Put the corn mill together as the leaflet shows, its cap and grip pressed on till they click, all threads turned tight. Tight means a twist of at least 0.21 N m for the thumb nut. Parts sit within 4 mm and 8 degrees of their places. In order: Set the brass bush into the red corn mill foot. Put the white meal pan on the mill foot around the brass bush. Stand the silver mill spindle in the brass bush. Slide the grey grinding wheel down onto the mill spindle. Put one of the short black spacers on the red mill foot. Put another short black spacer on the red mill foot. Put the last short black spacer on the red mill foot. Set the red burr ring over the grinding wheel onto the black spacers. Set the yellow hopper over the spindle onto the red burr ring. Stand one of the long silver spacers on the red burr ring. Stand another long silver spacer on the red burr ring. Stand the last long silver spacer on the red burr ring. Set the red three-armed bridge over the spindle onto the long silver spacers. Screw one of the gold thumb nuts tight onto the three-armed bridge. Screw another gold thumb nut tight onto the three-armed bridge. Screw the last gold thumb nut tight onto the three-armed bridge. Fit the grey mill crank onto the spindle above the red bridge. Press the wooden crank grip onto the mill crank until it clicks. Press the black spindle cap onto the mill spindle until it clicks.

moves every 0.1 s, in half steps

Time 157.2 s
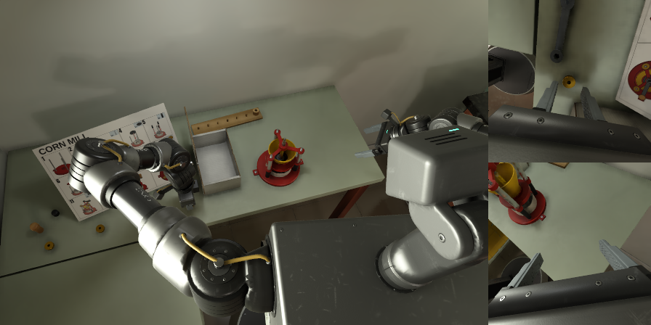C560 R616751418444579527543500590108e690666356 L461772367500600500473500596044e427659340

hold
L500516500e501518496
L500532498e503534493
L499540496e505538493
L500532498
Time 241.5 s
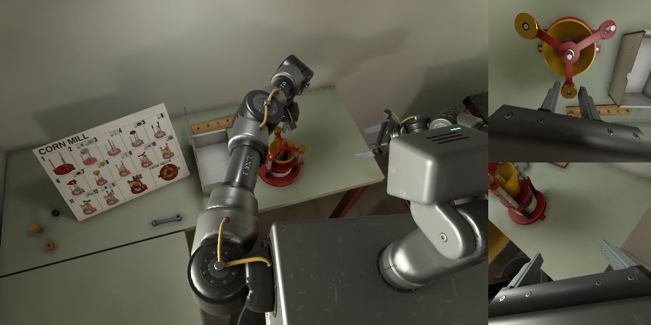C560 R616751418444579527543500590108e690666356 L539743424500600500400500491035e515655371

L500500500500496500500
hold
hold
L500498500500500500481
hold
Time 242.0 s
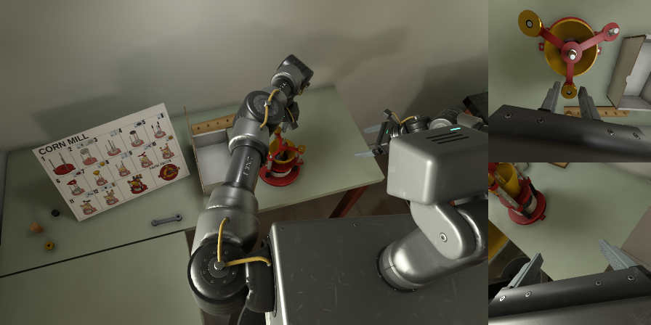C560 R616751418444579527543500590108e690666356 L539743424500600500401500489035e516655371

hold
hold
L498500498
hold
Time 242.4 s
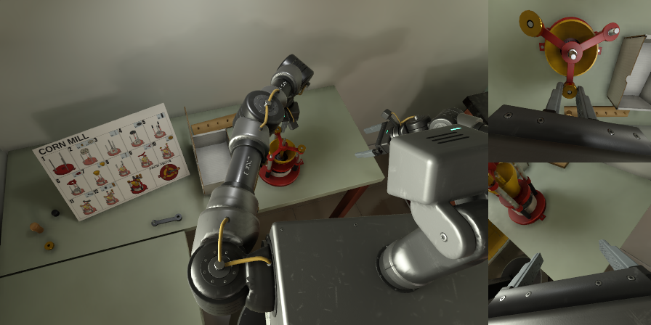C560 R617751418444579527543500590108e690666356 L540743424500600500401500489025e516655371

L498500498500504500500
L498500498500536500500
L498500500500578500500e488480502
L498500500500608500500
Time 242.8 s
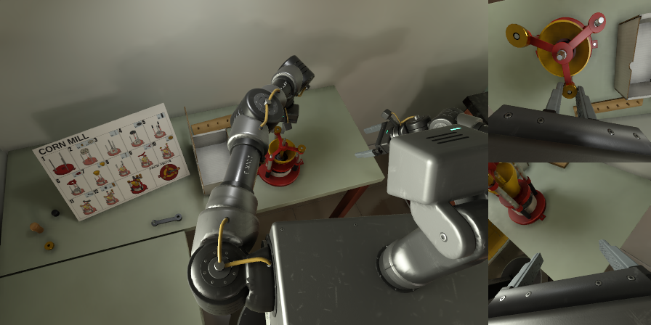C560 R616751418444579527543500590108e690666356 L540743424500600500402500521025e515654372

L500500500500618500500
L500500500500618500500
L500500498500620500500
L500500498500618500500e496482503
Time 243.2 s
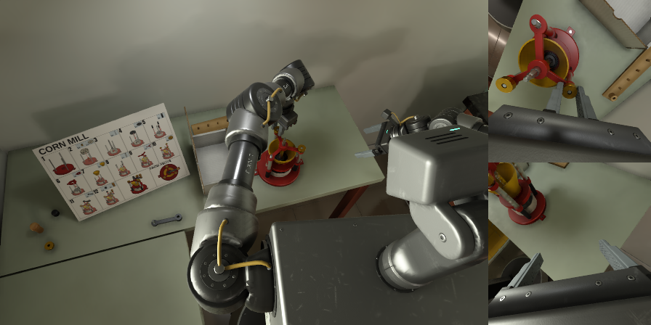C560 R616751418444579527543500590108e690666356 L539743424500600500445500583025e513649372

L500500498500618500500e498494500
L500500498500618500500e500502502
L500500498500620500500
L500500498500620500500e498498500
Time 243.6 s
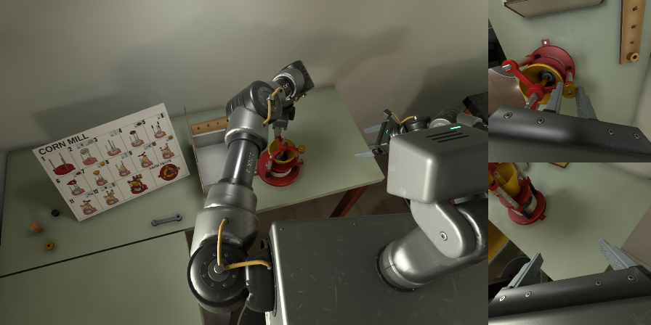C560 R616751418444579527543500590108e690666356 L539743424500600500520500598025e513648372

L500500498500620500500e500504502
L499500496500618500500
L499500496500618500500e498502502
L499500496500616500500e498506500
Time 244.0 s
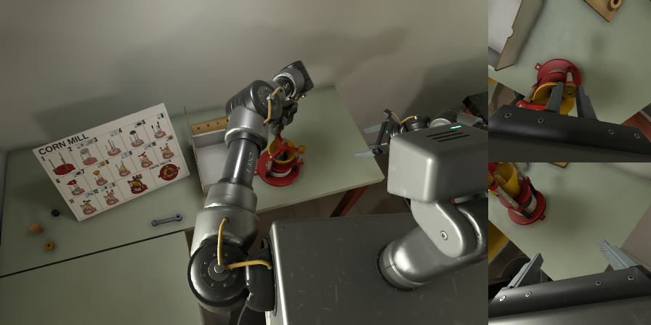C560 R617751418444579527543500590108e690666356 L539743424500600500578500563025e513648372

L499500496500618500500
L499500496500618502500e502498500
L499500496500618502500e502500500
L499500496500618500500e498506500
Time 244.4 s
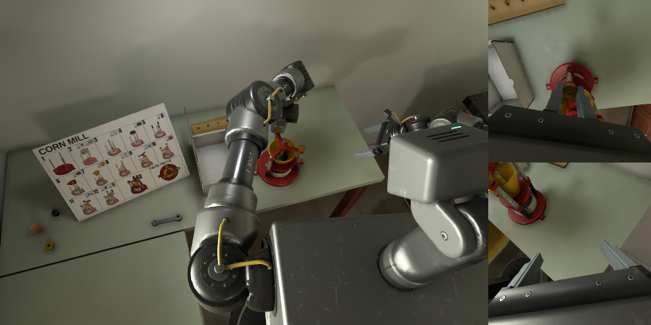C560 R616751418444579527543500590108e690666356 L540743424500600500598500481025e513648372

L499500496500618500500e498502502
L497500496500618502500e500502502
L497500496500618502500
L497500496500618502500e500498500
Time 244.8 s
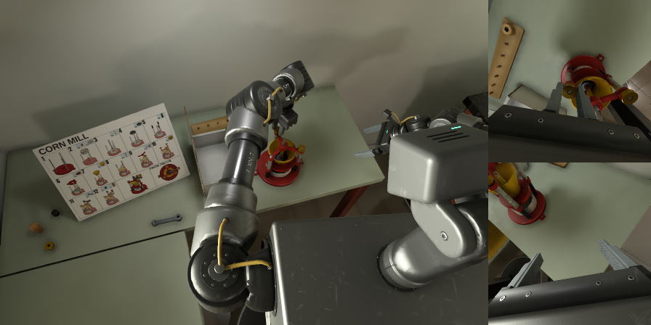C560 R617751418444579527543500590108e690666356 L540743424500600500556500417025e513648372

L497500496500618502500e500502500
L497500496500618502500e500506498
L497500496500614502500
L497500496500584502500
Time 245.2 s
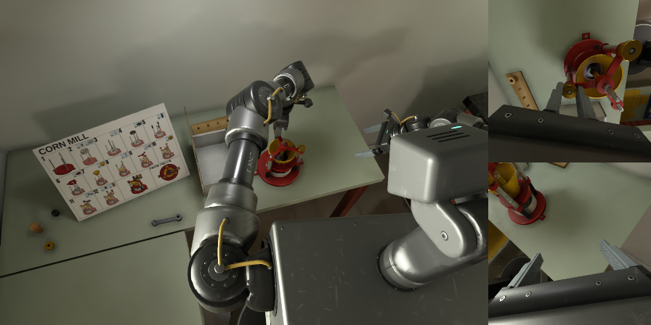C560 R617751418444579527543500590108e690666356 L540743424500600500483500401025e513648372

L497500496500542502500
L500500498500496500500
hold
hold
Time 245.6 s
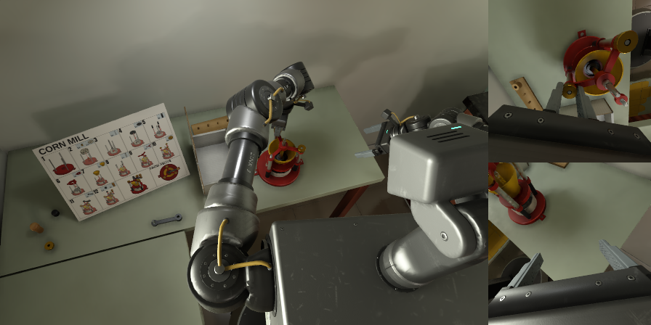C560 R616751418444579527543500590108e690666356 L540743424500600500479500402025e513647372

hold
hold
L498500498500496500511
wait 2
L500498500
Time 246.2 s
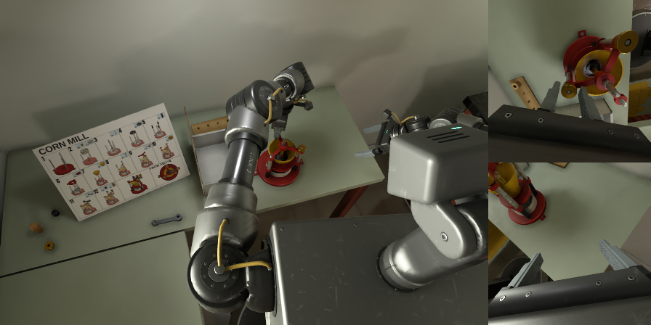C560 R616751418444579527543500590108e690666356 L540743424500600500480500402036e513647372

L500496500
L500468500
L498430500
L487400494502492498500
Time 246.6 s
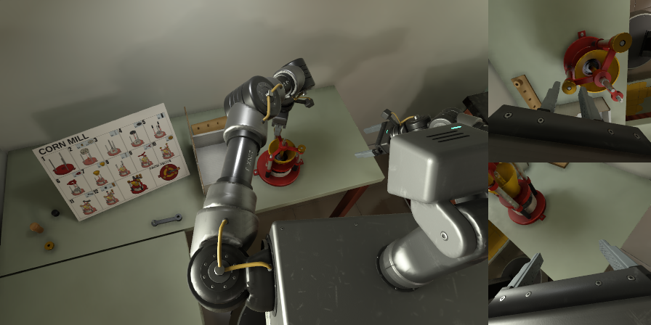C560 R616751418444579527543500590108e690666356 L540740424500600500480500402036e511643373

L471396482501484496500
L447416470503472493500
L430440462505462493500
L406458451507450491500
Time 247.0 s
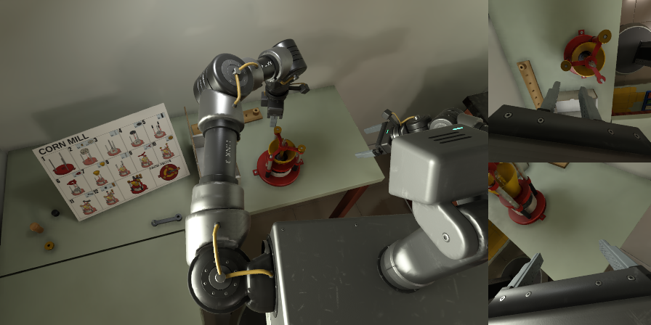C560 R617751418444579527543500590108e690666356 L533722420503600503493503400036e492629373

L388462440508438489500
L375464432508432487500
L370464428508428485500
L370464428508428485500
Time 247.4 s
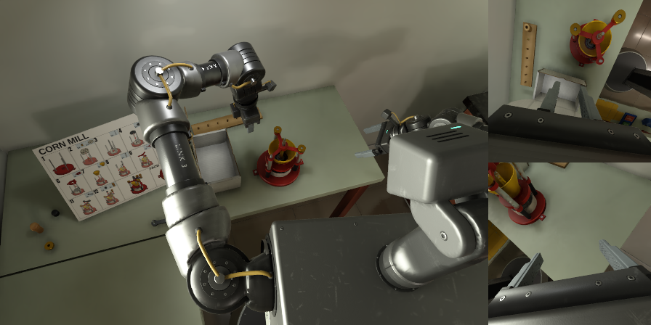C560 R616751418444579527543500590108e690666356 L509714408508599512539508408036e458625363

L370466428508428487500
L370468428508428487500e363496393
L370468430508428487500e375494383
L368470429510428486500
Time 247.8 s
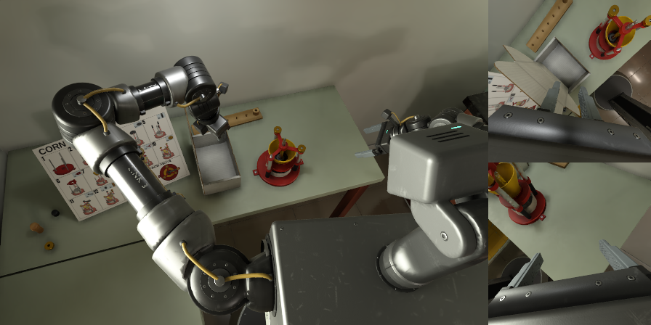C560 R616751418444579527543500590108e690666356 L484707395509597522578507437036e431625343

L368474429510430488500
L366484429511430490500
L366496431509430495500
L367514433510430499500
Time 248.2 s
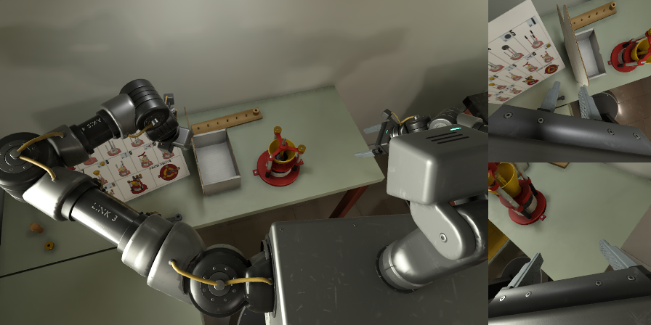C560 R616751418444579527543500590108e690666356 L458704381503594533598504480036e413629318

L371528432510432500503e455536387
L371546432511432504500e464542396
L373556432511434506500e473544403
L377566434511436508500e482542418
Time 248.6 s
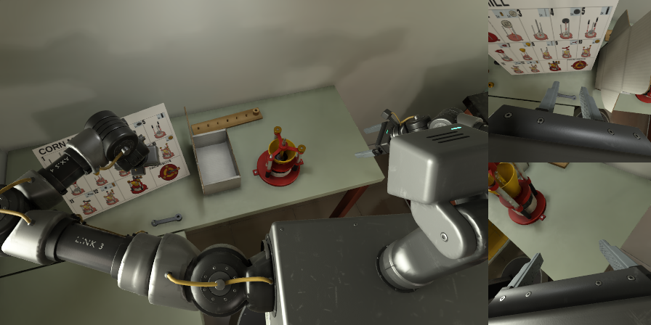C560 R616751418444579527543500590108e690666356 L433711368486592537597505525039e405637297

L379568435510438511500
L379570435510438513500
L383570435510440513500
L383570433510440511503
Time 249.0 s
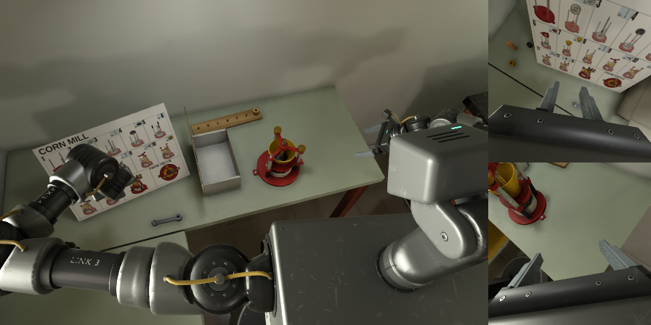C560 R616751418444579527543500590108e690666356 L410725356465588533578508562039e403643284

L383568433510440511500
L381572433510440511500
L383576433512440510504
L383580433512440510500
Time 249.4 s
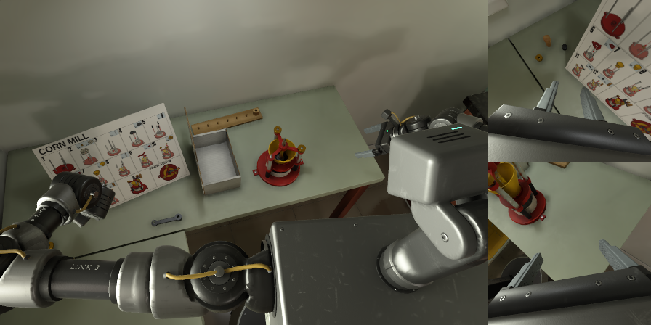C560 R616751418444579527543500590108e690666356 L387738343448583521546507588043e403646279

L387582432510440511500
L390582440510446511500
L395584447507454509500e506534554
L411586461507464507500
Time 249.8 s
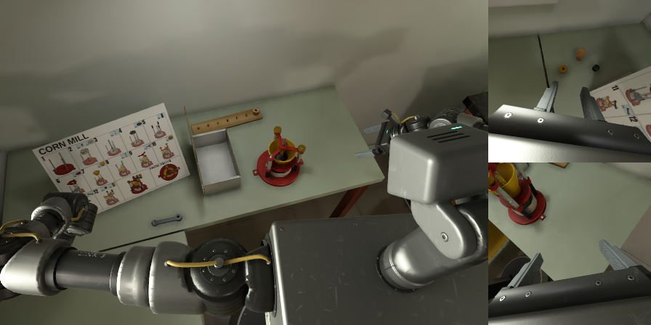C560 R616751418444579527543500590108e690666356 L365754331438578505511503599043e404650287

L429592470505472503500
L451584485504484501500
L469572495502492502500e518556542
L484548500
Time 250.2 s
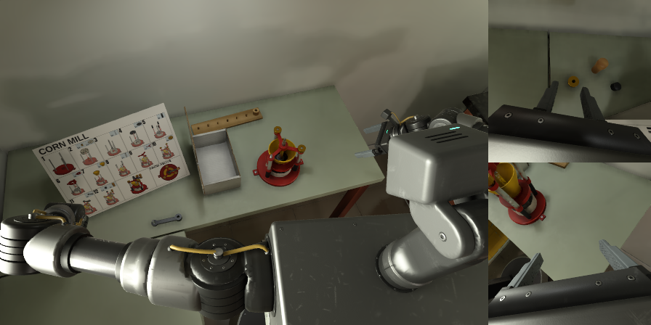C560 R616751418444579527543500590108e690666356 L354768326436577498498500600043e407660298

L496524501
hold
hold
hold
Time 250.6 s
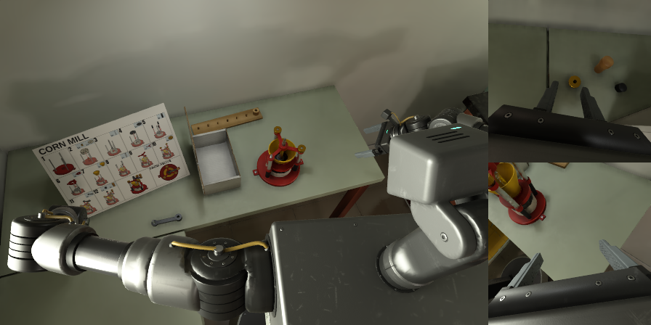C560 R616751418444579527543500590108e690666356 L353773326435576498497500600043e408663299

hold
hold
L491512505
L479522511500502498500
L470528515
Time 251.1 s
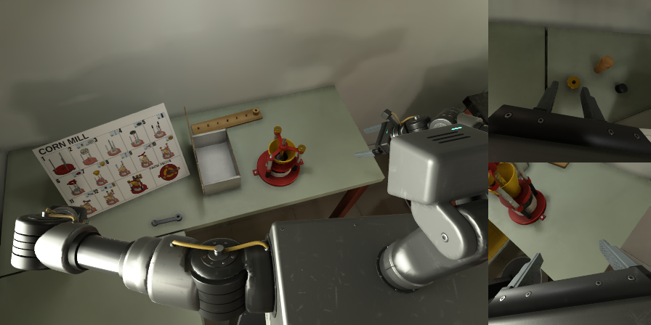C560 R616751418444579527543500590108e690666356 L351775327436577498497500600043e409665301

L468526513
L475524508
L482520503
L492512501
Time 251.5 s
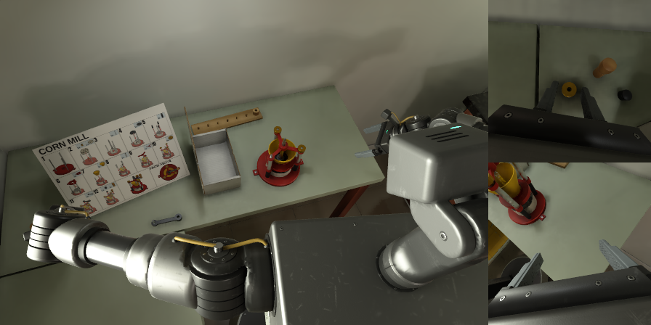C560 R616751418444579527543500590108e690666356 L346779329436577498498500600043e411671305

hold
L500500500
L500500498500500500473
hold
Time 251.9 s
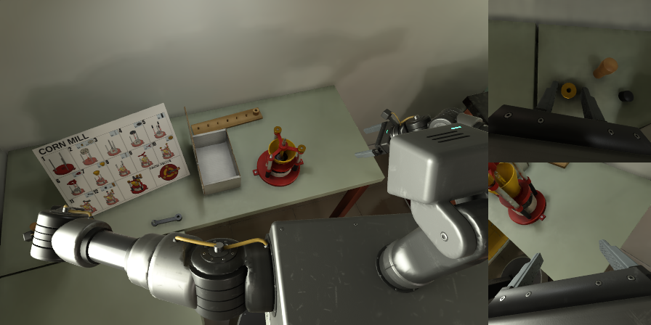C560 R616751418444579527543500590108e690666356 L346780329436577499498500600036e412672305

hold
hold
hold
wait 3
L509472507502504502500
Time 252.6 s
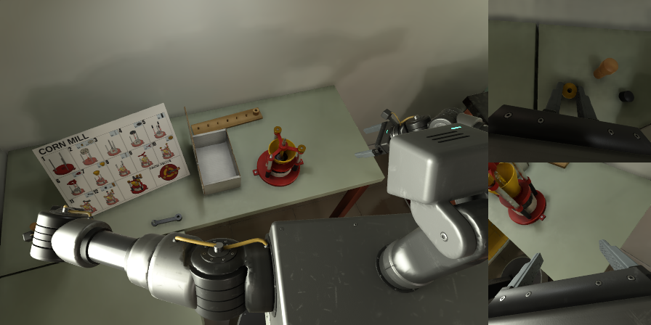C560 R616751418444579527543500590108e690666356 L346780329436577499498500600025e412672305

L518446513502508502500
L534420523506516501500
L550414535508522501500
L570412548512530502500
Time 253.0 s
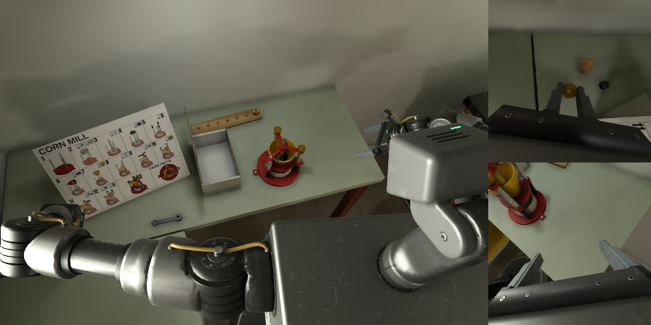C560 R616751418444579527543500590108e690666356 L353766334436576509509496599025e406660296

L586412562517538504500
L597412568519544503500
L601410570519544503500
L604410571519544505500
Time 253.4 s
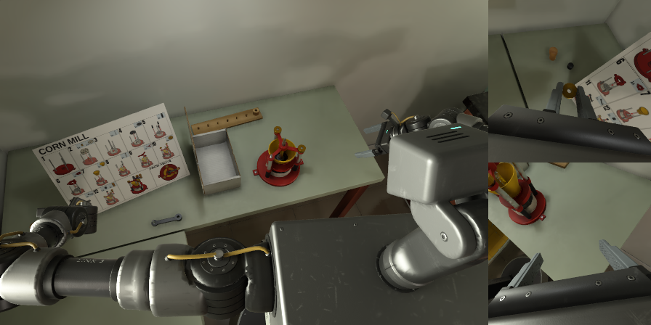C560 R616751418444579527543500590108e690666356 L371749346440572534536486592025e403650281

L606412573519546505500
L606418571519546505500
L606420573519546503500
L606424571519546503500
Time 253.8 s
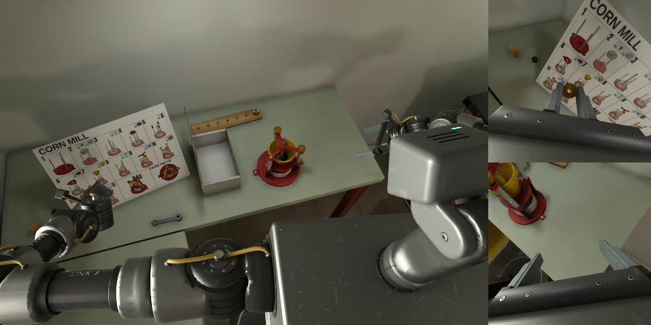C560 R616751418444579527543500590108e690666356 L392733360452565559561477576025e403646272

L608422571519546503500e503496479
L611424568519546503500e504502489
L612422570519546503500
L613424568517548506500
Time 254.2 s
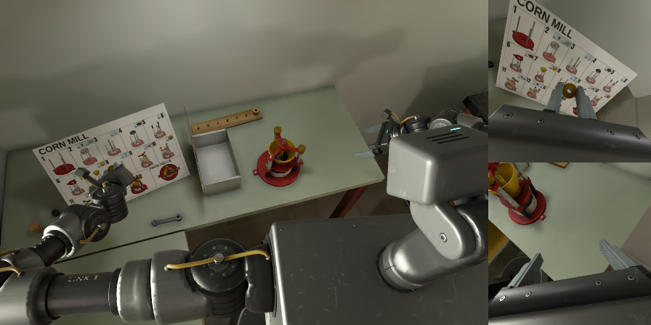C560 R616751418444579527543500590108e690666356 L410720371468557576579472554025e404645269

L615428568517548508500
L621436565517548508500
L627444562516548510500
L633454561514550514500
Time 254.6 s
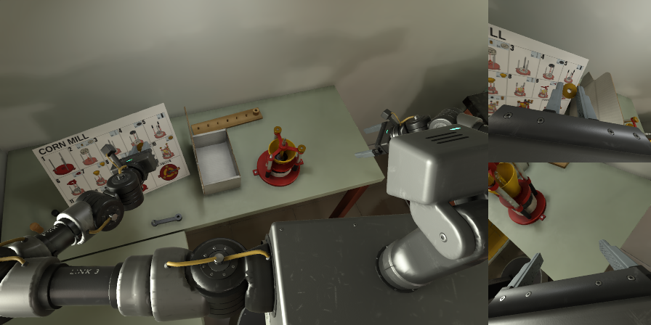C560 R616751418444579527543500590108e690666356 L433707384492547588593473523025e403646275

L636466556513550516500
L642476556513552518500e503514587
L643486553511552521500
L643492551511552523500
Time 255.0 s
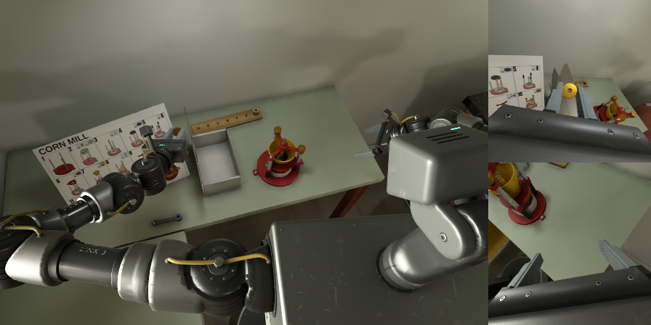C560 R616751418444579527543500590108e690666356 L463702395520540590598486484025e404649291

L647498547510552525500
L648500541506552523500
L649502534502552524500e535496614
L645510523494550525500e544482619
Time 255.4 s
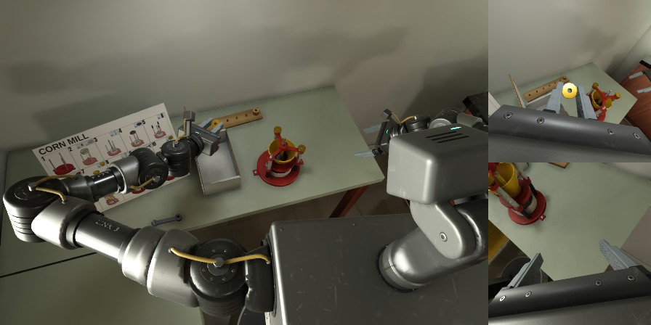C560 R616751418444579527543500590108e690666356 L488702402540541582590500456025e409651312

L642520513488550526500e553472622
L635538500478548526500e567472623
L628554489472544527500e577470624
L616570481470540527500e589474620
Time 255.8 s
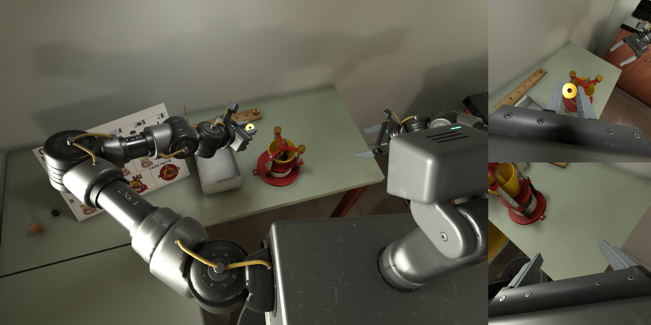C560 R616751418444579527543500590108e690666356 L517710402556560557568507427025e422646335

L602582477469536525500
L582588478473528520500
L560588481478520515500
L536584486485512510500
